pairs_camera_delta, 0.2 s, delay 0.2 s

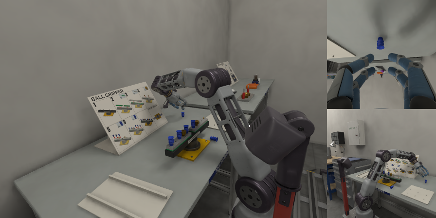R 119 -24 1150, 58 47 67, -69 -17 71, 31, tips 18 -24 146, 18 23 146, -18 23 146, -18 -23 147. Base. Camera 424, -8 -95 -30

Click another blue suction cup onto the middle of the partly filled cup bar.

position x=+12 y=+23 z=+15 rotation rx=+0.0 ry=-0.1 rz=+0.0 grip=+1 thumb thumb_x=+1 thumb_y=+0 thumb_z=+0 index index_x=+0 index_y=+1 index_z=+1 middle middle_x=+0 middle_y=+0 middle_z=+0 ring ring_x=+0 ring_y=+0 ring_z=+0 | base forward=+0 left=+0 turn_left=+0.0
